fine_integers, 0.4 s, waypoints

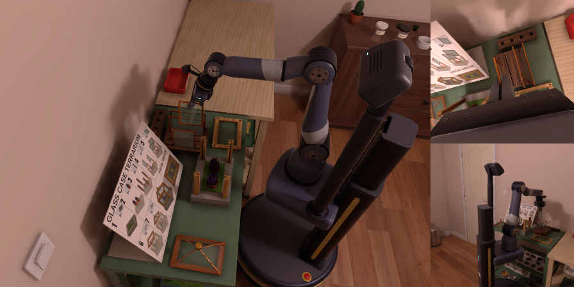R 536 164 259, 36 18 -91, 43 -90 -1, 3. Base. Camera 8 924 1143, 30 -57 -77, -85 -52 5
53612,16421,25876,-29073,-6485,-6146,261,0,0,0

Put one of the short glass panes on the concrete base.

44923,18077,30376,-29182,-6486,-6173,0,5,4,-1
